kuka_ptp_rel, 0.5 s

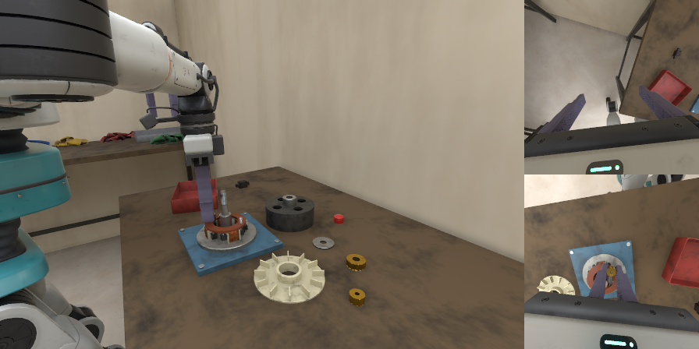R joints 77 97 -81 134 88 -87 -103, 282 -388 62, 0 -1 -100, 64 77 -1, 20. L joints 124 16 -113 76 125 -88 53, 500 80 240, 0 0 -100, 0 -100 0, 128. Torso joints 348. Base. Camera -35 -801 292, 74 61 -29, 63 -78 -5

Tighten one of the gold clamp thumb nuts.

R: PTP_REL {A1 3.77, A2 -0.88, A3 -3.63, A4 -1.18, A5 0.35, A6 -0.32, A7 59.40}
R: GRIP(0.0)
L: PTP_REL {A1 -0.10, A2 0.06, A3 0.11, A4 0.13, A5 -0.15, A6 0.02, A7 0.12}
